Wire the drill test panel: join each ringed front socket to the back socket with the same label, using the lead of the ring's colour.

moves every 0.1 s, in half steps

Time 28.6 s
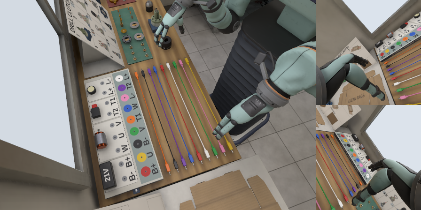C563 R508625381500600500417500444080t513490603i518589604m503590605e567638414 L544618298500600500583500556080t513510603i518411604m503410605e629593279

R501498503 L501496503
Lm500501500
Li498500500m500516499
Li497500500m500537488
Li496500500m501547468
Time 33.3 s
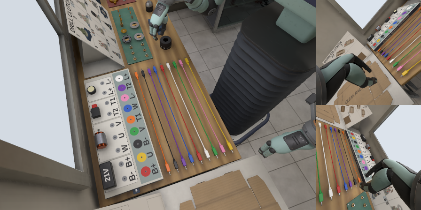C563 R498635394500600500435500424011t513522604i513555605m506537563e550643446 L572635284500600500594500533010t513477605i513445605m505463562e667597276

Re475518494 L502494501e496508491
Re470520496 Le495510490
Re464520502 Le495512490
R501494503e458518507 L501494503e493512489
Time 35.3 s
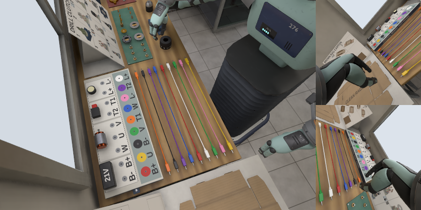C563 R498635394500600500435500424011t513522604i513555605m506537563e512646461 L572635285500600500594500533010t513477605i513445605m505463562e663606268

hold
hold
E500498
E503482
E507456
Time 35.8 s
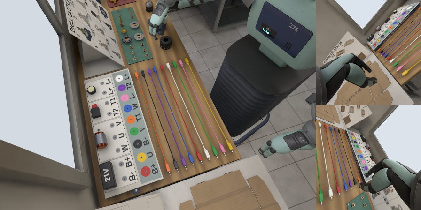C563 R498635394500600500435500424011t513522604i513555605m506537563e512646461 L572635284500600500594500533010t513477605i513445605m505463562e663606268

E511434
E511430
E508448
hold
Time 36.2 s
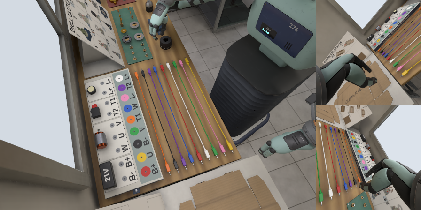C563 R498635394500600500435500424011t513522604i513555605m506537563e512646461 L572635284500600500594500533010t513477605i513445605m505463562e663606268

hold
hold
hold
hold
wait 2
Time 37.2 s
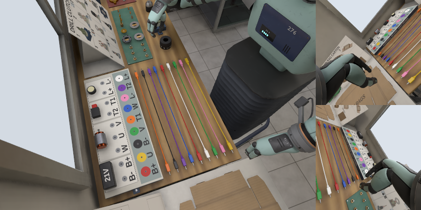C563 R495635397500600499428500430011t513522604i513555605m506537563e515647461 L559635282500600500597500525010t513477605i513445605m505463562e652607259

B535528442
B535528441
B531524447
B524519458
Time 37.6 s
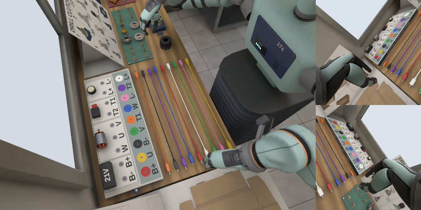C563 R489635401500600500418500443011t513522604i513555605m506537563e520646463 L533636276500600501600500508010t513477605i513445605m505463562e620606239

B514511475
hold
hold
hold
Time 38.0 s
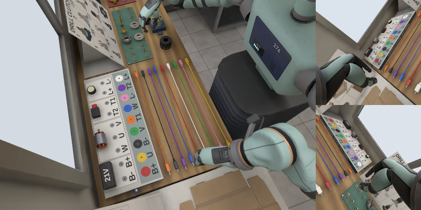C563 R489635404500600500416500446011t513522604i513555605m506537563e522646463 L529635278500600500600500505010t513477605i513445605m505463562e612606236

hold
hold
hold
hold
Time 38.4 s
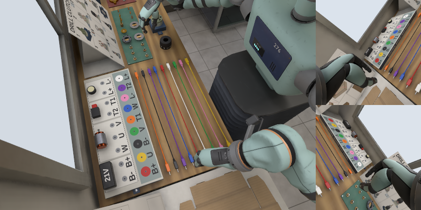C563 R488636403500600500416500446011t513522604i513555605m506537563e522646463 L529636277500600500600500505010t513477605i513445605m505463562e612606236

hold
hold
hold
R505502497504502501500 L503504505496498499500
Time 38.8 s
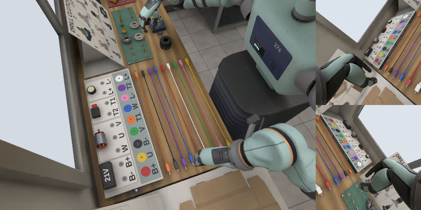C563 R489636403500600500416500446011t513522604i513555605m506537563e522646463 L529636277500600500600500505010t513477605i513445605m505463562e612606236

R512508495509504505500e499486510 L507510511490496499500
R520518490518506510500e496468520 L513518519480494496500
R526528485525508512500e491450522 L515528526473492493500
R521538481527510513500e484444512 L504538527468490494500
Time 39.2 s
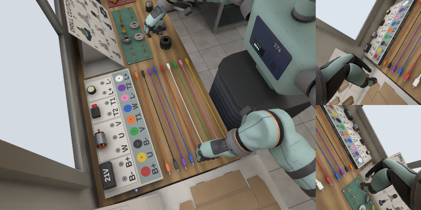C563 R493641401493598516413502451011t513522604i513555605m506537563e521639467 L531641281504599483599498511010t513477605i513445605m505463562e605608236

R512548476529510513500e475448494 L492548525466490494500
R508556475529510513500e466458475 L490554524466490494500
R512558475529510513500e460456460 L496558526466490494500
R526562479529510513500e456446448 L507560530466490494500
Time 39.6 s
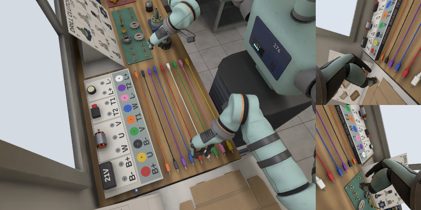C563 R494654396484590540409502459011t513522604i513555605m506537563e513627462 L530654286511591459598497520010t513477605i513445605m505463562e585615241

R539562483529510513500e453436430 L521560534466490495500e408494544
R552564489528508511500e450424406 L534562538468490496500e400460558
R559562493526508510500e455416379 L542562539472490495500e391438579
R551558497522510509500e468434368 L539560529477490495500e398444591
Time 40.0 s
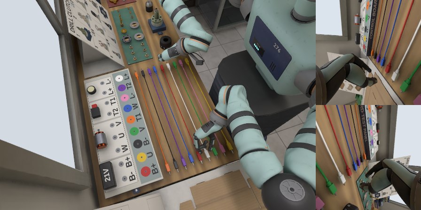C563 R504668394479578559406500465011t513522604i513555605m506537563e502610441 L537668293517578440596499526010t513477605i513445605m505463562e562607254

R537552497520508509500e485460376 L531552520479492493500e415464595
R524540497515506505500e495484408 L522540515485494495500e441488574
R515524499508504502500e500498448 L512524510490496497500e467500546
R509510499504502501500 L505510506
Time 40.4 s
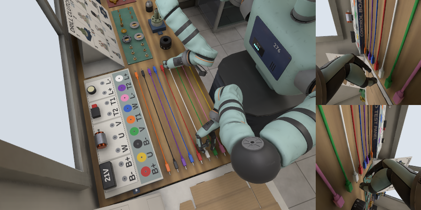C563 R508676394478571567405499469011t513522604i513555605m506537563e501603419 L540676295521570432595500530010t513477605i513445605m505463562e547601272

L503502503500498500500
L504498501
hold
hold
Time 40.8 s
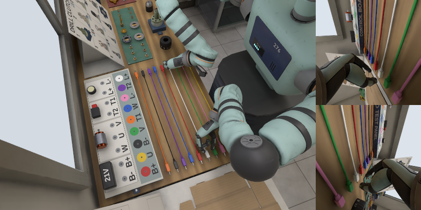C563 R509676394478571567405500469011t513522604i513555605m506537563e501603418 L540676296522571433595500531010t513477605i513445605m505463562e547601273

R502498501
hold
hold
R502504501 L502504501
R502512501500502500500e501510498 L502512501e497508503
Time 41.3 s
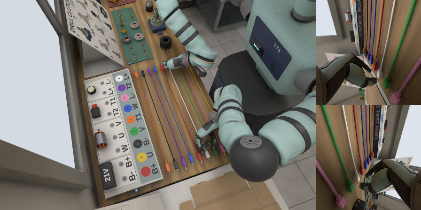C563 R508677394478571567405500469011t513522604i513555605m506537563e501604418 L540677295522571433595500531010t513477605i513445605m505463562e547602272

R501520498e501510490 L501522498500498500500e493508510
R503528499e500514485 L501528498e492514512
R502526501e500516487 L502526501e493514510
R502518501e500510494 L501516503e495510509
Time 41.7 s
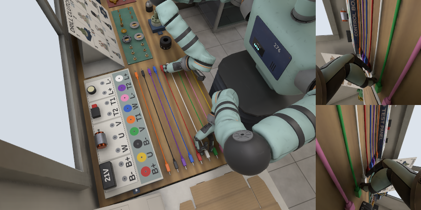C563 R508683393478570568405500470010t513523604i513555605m506537563e501606415 L540683295522571433595500532010t513477605i513445605m505463562e545603276

R503510499e500506494 L502508501
R502506501e499502496 L502506501
Rt501503500i501498500m500500499
Rt502508498i502492498m500500497
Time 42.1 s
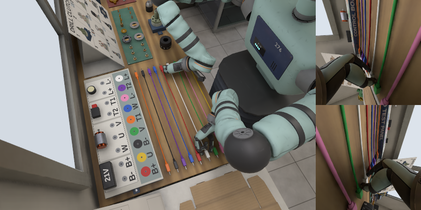C563 R508684393478570568405499470010t512524604i512556605m506537562e501605413 L540684295522570433595501532010t511476605i512444605m505463562e544604277

Rt502512497i502487497 Lt502501500
Rt502511497m500500497
Ri502488497m500500497 Lt502497500i501503500
Rt501505499i502488497 Lt502495500i501505500
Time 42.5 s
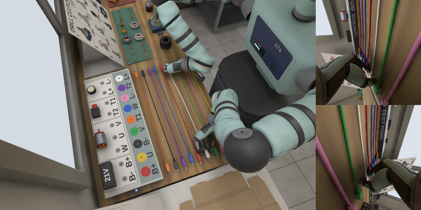C563 R508684393478570567405499470000t513533602i513554605m506537558e501605413 L540684295522570432595501532010t511477605i512445605m505463562e544604277

Rm500500497
Rt501505499i502487496 Lt501494500i501506500
Rm500500497 Lt501494500i501507500
Rt501506498 Lt501494500i501508500
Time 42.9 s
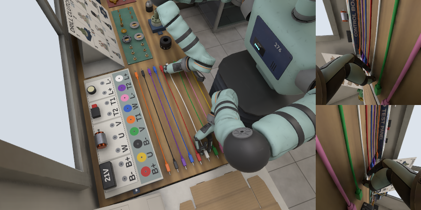C563 R508684393478570567405499470000t513533602i513554605m506537555e501605412 L540683295522570432595501532003t512471605i512447607m505463562e544604277

Ri502486496m500500498 L504506499t501494500i501509499
Rm500501498 Lt501498499
Lt501494497i502511496m500500499
Lt502489495i503516494m500500497
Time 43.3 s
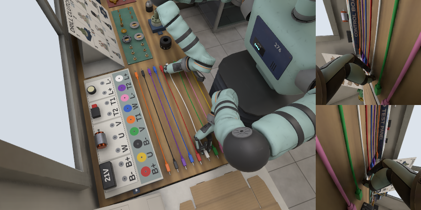C563 R508684393478570567405499470000t513533602i513553605m506538553e501605412 L540683296521570432595501531001t512469604i513449607m505463562e544604277

Lt502486495i503519493
Lm500500497
Re501498498 Lm500500497
R503504503 L505504497
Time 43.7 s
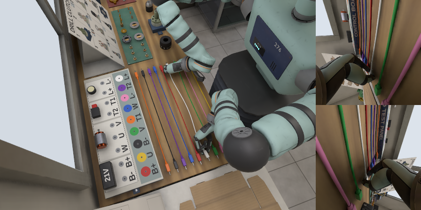C563 R508684393477570567405499470000t513533602i513553605m506538553e501604411 L540683296521570432595501531000t512468604i513449607m505463558e544604277

R505502504e501496498 L505502497m500500497
R505496504499502497500e499492502 L505498497503498499500
R503490503495502496500e499494516 L504490499506498500500
R495472503484506499500t501508498e496482545 L497474503515498505500m500500498
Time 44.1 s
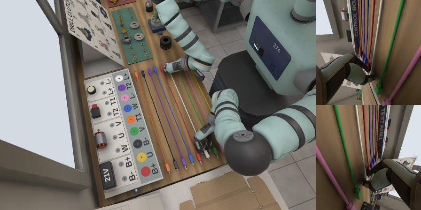C563 R508682393480573565404499471000t513531603i513551605m506538553e501602412 L539682295522573435595500532000t512469604i513450606m505463556e545603276

R486458506475508500500t500505499i501493498 L487458507524498510500t502488496i503515495m500500498
R481460509470510501500t500503499i501497499 L479456508529498513500t501492498i502510497m500500498
R474464509468510500500t500503499m500500501 L472460510531496514500t501493498
R470464509466510502500 L469464511529496513500t501490497i501511496
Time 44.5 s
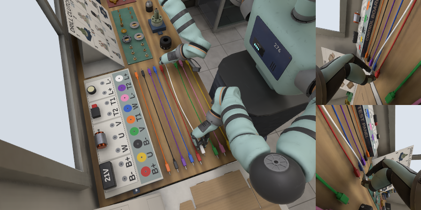C563 R502674394484586548402493479002t513530603i513552605m506538553e502596429 L534674298515587454594502535001t513470605i513450607m505463554e554599263

R465462510466512502500t500504499i500496499e519504607 L467464513527496513500t501488496i501512496m500499499
R463458509466512502500 L464462514527498513500t501490497i501510497
R462456509466510502500t500505499i500494499 L461458517529498513500t501492497i501508497
R465456506468510500500t501507498i501493498 L456452520531496516500t502491497i502510497m500500501
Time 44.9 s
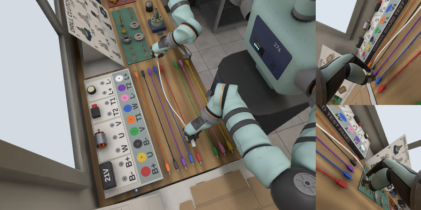C563 R494665395487596525401488491001t513531603i513552605m506538554e507595451 L524665302507597475593503538001t512470605i513450606m506462553e562597255

R465456506470510501500t501504499i501496499 L451448522531496516500t501491497i501509497
R461456504470510503500i501495499 L448452524529498513500t502490497i502511497
R458456501468510502500 L453458523527498513500t501488496i502512496
R457456497466510502500m500500501 L455464523524498512500t501487496i502514496m500500499
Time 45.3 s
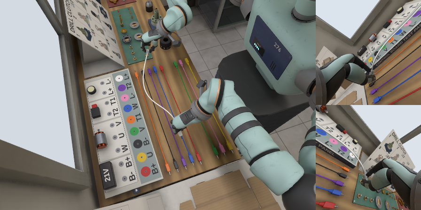C563 R484656395487599502401487502001t514531604i513552606m506538554e515592464 L513656308497600496591504541001t513470604i513450606m506462554e566596253

R457458491466510502500t500506498 L456470526520498510500t501486495i502515495
R458462487466510502500t500507498i501493498 L453476529520498510500t502485494i503516494
R463468484470510501500t500506498i500494498 L448478532520498509500
R476480488481506500500t501506498i501493498m500500499 L437478541520498509500t502486495
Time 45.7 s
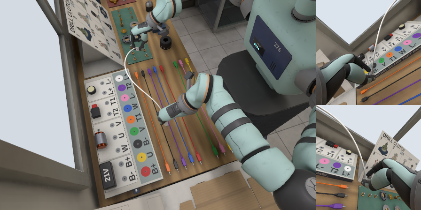C563 R476648391486597480401488512001t513531603i513552605m506538555e519591469 L500650315491599511590503543000t512469604i514450606m506462553e563597255

R490490493489504501500t501504499i501495499 L425476552522498511500
R497494497493502502500 L422474555525498514500
R495492496493502502500t500504499m499500501 L422476555525498514500
R487486489487504502500 L425478550524498512500
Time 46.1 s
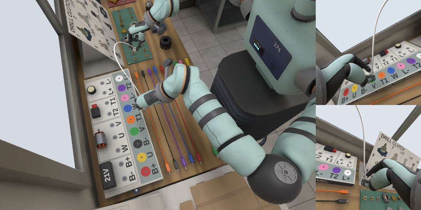C563 R473647390485595474402488515001t514531604i513552606m505538554e519591470 L482645328483594528589503545001t512469604i515451606m506462553e554601263

R474480481479506502500t500506498i500494498 L430480547522498511500
R465480476472510502500 L433484546520496510500
R460480475466510500500 L433490546520496510500t503485495
R456486473466510502500t501508498i501492498m500500499 L427494550522498511500
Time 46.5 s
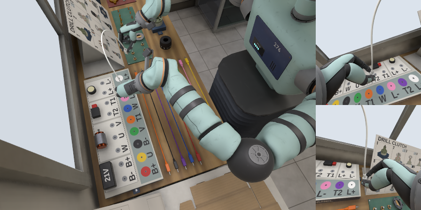C563 R464643384482587455403492524001t513531604i513552606m505538555e518593469 L466642339476587542588501547001t513469604i515451606m506462553e547606272

R460492475468510502500t501509497i502491497 L422498553524498512500
R472496483477508501500t501510497i502489497 L418502554523498514500
R483500488485506501500t501511496i502488496m500500499e491506489 L420508554523496514500
R478516483480506502500t501510497i501490497 L427518552522496511500
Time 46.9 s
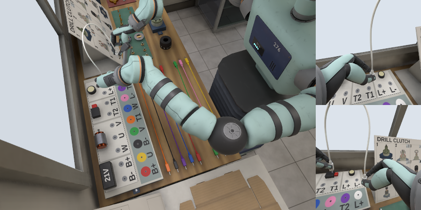C563 R457643380478578441405496531000t513532604i513551606m505538553e516596467 L447643352469576556587500549001t513469604i515451606m506462553e540613288

R467534477474508502500t500506498i500494498 L436534545518498510500
R476560484481506500500 L460560527512498508500
R490578491491504501500t501507498i501492498 L484578512
R501570496497502501500t501506498i501493498 L499572502
